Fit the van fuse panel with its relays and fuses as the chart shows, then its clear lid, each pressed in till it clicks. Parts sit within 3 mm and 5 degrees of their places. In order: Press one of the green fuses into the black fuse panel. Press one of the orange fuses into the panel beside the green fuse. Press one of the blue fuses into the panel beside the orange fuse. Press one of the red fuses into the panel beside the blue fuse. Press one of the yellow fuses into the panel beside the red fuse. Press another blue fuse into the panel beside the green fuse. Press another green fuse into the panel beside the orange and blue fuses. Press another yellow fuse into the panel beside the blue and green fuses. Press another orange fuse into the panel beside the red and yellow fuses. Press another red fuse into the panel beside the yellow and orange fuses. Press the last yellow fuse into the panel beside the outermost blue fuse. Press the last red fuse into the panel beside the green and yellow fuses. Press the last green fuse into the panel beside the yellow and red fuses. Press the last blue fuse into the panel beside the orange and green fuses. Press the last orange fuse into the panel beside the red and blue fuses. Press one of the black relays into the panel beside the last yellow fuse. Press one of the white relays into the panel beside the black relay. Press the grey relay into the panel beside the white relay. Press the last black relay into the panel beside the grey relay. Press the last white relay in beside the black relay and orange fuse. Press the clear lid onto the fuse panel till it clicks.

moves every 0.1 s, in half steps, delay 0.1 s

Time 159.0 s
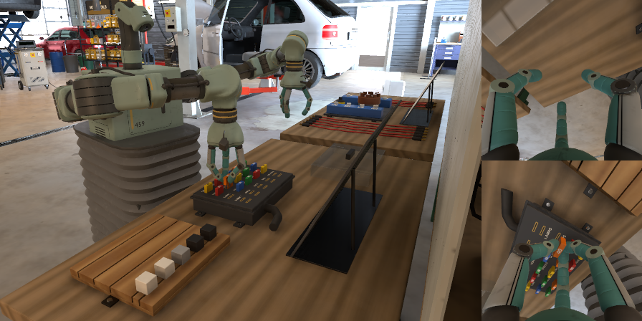C520 R494591470500600499413500549002t500488645i505506644m496506643e429533442 L548572582500600500452500412071t500543646i537478646m463478646e526534645

R500524506
hold
hold
hold
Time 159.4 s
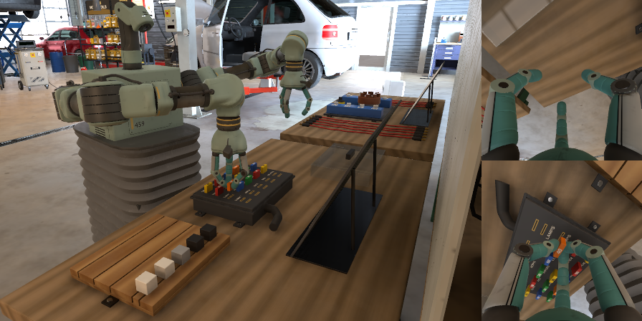C520 R494595471500600499413500549002t500488645i505506644m496506643e430535442 L548572582500600500452500412071t500543646i537478646m463478646e526534645

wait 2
R494500500500502500500
R494504500500506500500
R494508500
R494510500
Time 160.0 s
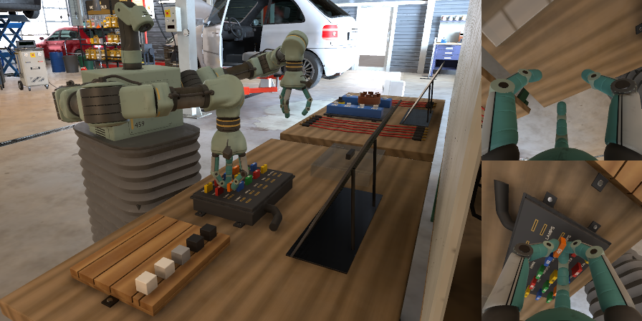C520 R494596471500600499413500550002t500488645i505506644m496506643e430536442 L548572582500600500452500412071t500543646i537478646m463478646e526534645

R494512500
R496512501
R497512500
R497512500
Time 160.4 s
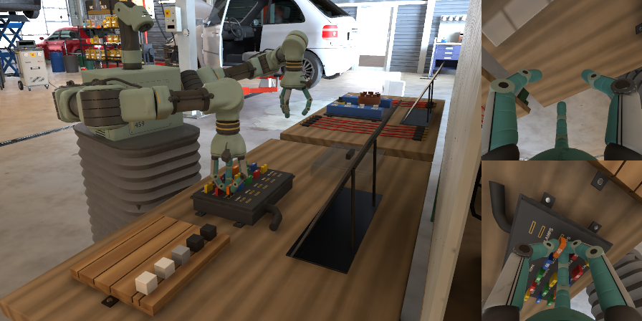C520 R494598471500600499414500551002t500488645i505506644m496506643e430537441 L548572582500600500452500412071t500543646i537478646m463478646e526534645

R497514500
R497516500
R497520500
R497520500
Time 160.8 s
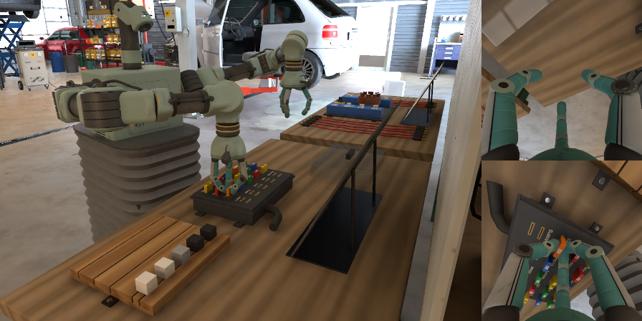C520 R494599471500600499414501551002t500488645i505506644m496506643e430538441 L548572582500600500452500412071t500543646i537478646m463478646e526534645

R497522500
R497524500t500535472
R497524500
hold
